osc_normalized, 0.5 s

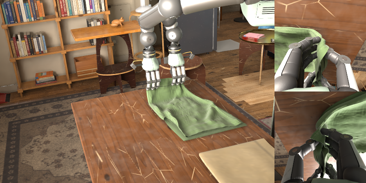R 412 -28 860, -2 5 -100, -41 91 5, 6, tips 0 -10 143, 23 10 145, 0 13 146, -23 9 145. L 529 26 861, -1 6 -100, 41 -91 -6, 4, tips 0 8 143, 23 -8 145, 0 -13 147, -23 -8 145. Base. Camera 344 1508 1509, 16 -90 -41, -99 -14 -8

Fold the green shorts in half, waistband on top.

[-0.044, 0.088, 0.098, -0.031, -0.017, 0.000, 1.00, 0.000, 0.000, 0.000, 0.000, -0.008, 0.000, 0.000, -0.006, 0.000, 0.000, 0.000, 0.000, -0.040, 0.092, 0.094, -0.042, -0.016, 0.007, 1.00, 0.000, 0.000, 0.000, 0.000, 0.000, 0.000, 0.000, 0.007, 0.002, 0.000, 0.000, 0.000, 0.000, 0.000, 0.000]
